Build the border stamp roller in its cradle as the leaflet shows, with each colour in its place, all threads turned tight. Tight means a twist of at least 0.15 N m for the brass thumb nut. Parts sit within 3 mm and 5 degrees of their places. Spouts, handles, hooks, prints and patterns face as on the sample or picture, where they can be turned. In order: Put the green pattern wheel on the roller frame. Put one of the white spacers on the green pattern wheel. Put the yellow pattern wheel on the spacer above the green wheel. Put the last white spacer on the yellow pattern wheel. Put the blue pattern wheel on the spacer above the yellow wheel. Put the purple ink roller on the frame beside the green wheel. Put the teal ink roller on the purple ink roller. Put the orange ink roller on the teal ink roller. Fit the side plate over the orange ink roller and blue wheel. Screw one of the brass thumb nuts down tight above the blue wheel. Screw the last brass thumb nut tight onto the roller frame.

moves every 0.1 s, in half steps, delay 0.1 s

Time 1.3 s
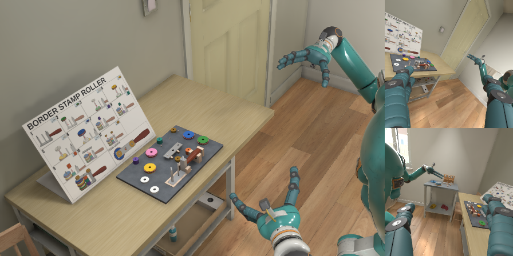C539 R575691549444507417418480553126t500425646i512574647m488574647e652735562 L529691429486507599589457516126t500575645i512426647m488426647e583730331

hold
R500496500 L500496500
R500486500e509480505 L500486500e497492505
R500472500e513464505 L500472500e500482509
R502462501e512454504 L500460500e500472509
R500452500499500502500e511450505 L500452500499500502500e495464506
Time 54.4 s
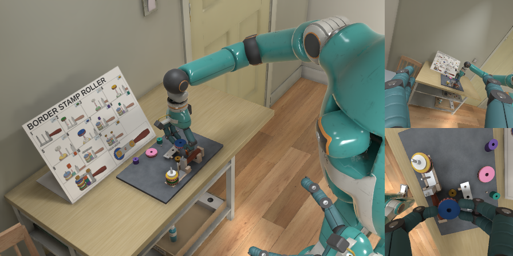C539 R478732515500600501432500574032t500474629i512524631m488523631e537676560 L529652373431507572563457565126t500575645i512426647m488426647e629694330

R489490429498474499500m500495498
R492504453498484499500
R496516478500494500500
R499514493
hold
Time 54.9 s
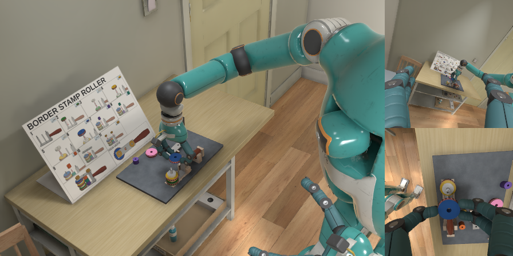C539 R475731499500600501419500559032t500474629i512523631m488523631e528679551 L529652373431507572563457565126t500575645i512426647m488426647e629694330

hold
hold
hold
R493500492
R487498482
R484498478
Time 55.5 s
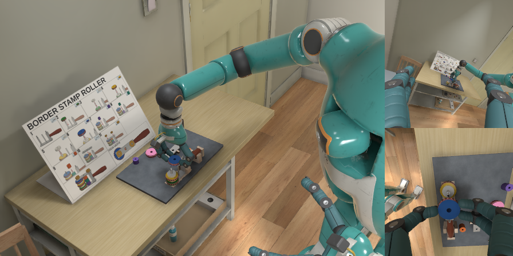C539 R474732498500600500419500559032t500474629i512523631m488523631e527679550 L529652373431507572563457565126t500575645i512426647m488426647e629694330

R486500479
R490502488
R496504498
R500508500
R500508500
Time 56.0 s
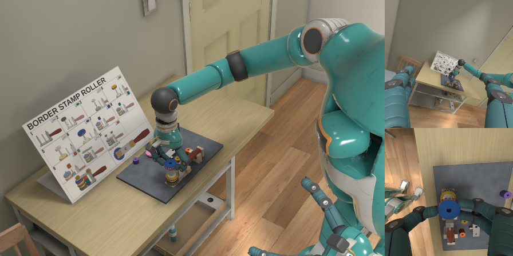C539 R472732494500600500419500559032t500474629i512523631m488523631e524680546 L529652373431507572563457565126t500575645i512426647m488426647e629694330

R500512500
R500514500
R500516500
R500514500
R502510501
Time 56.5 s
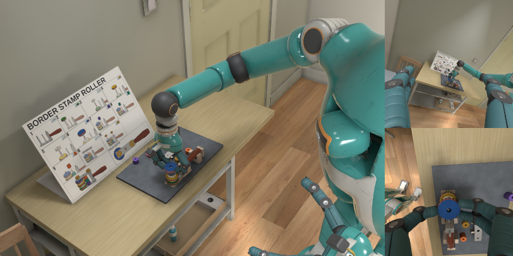C539 R472736494500600500419500559032t500474629i512523631m488523631e525681546 L529652373431507572563457565126t500575645i512426647m488426647e629694330

hold
R500500500
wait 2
R500504500
R500510500
R500512500
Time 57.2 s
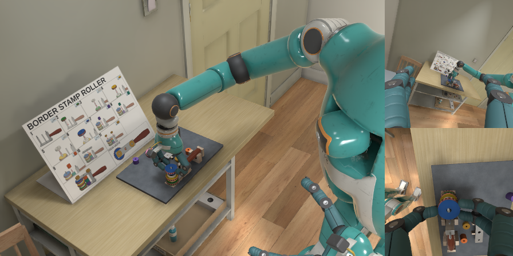C539 R472737494500600500419500559032t500474629i512523631m488523631e525682546 L529652373431507572563457565126t500575645i512426647m488426647e629694330

R500508500
R500504500
R500502500
hold
hold
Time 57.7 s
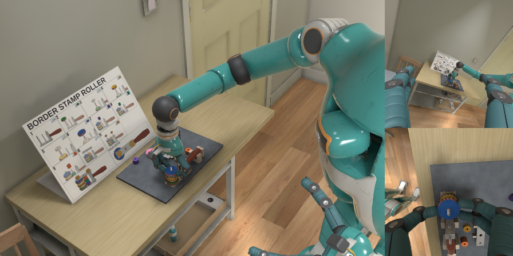C539 R472739494500600500419500559032t500474629i512523631m488523631e526683545 L529652373431507572563457565126t500575645i512426647m488426647e629694330

Rt500504499i500495498m500497499
Rt500501500i500498500m500499500
Rt500499500i500501500m500501500
Rt500498500i500502500m500502500
Rt500497500i500504500m500504500
Rt500495501i500505500m500505500
Rt500496500i500505500m500505500
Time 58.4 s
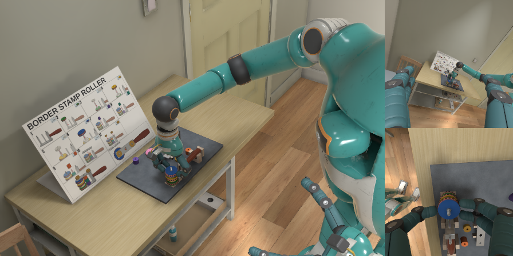C539 R472739494500600500419500559037t500471630i512526631m488526631e526683545 L529652373431507572563457565126t500575645i512426647m488426647e629694330

Rt500498500
hold
hold
R500498500
R500486500
R497470501
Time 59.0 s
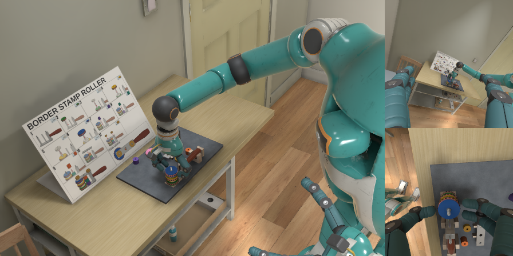C539 R472739494500600500419500559044t500469630i512530631m488530631e526683545 L529652373431507572563457565126t500575645i512426647m488426647e629694330

R486456511499508506500
R473452522501522512500
R465472529501538521500
R456494534502550528500
R452506536503556530500
